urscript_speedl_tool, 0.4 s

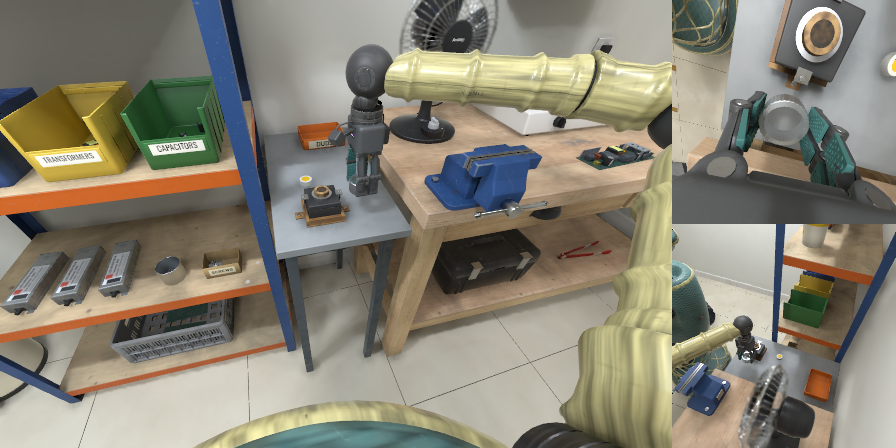R 60 366 554, 0 100 1, -27 -1 96, 55. Base. Camera 451, 0 67 74, 100 0 0

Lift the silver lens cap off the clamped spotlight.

speedl(in_tool([-0.014, -0.001, 0.072, 0.01, 0.00, 0.74]), a=5)
rq_move(152)
set_base([0.000, 0.000, 0.000])
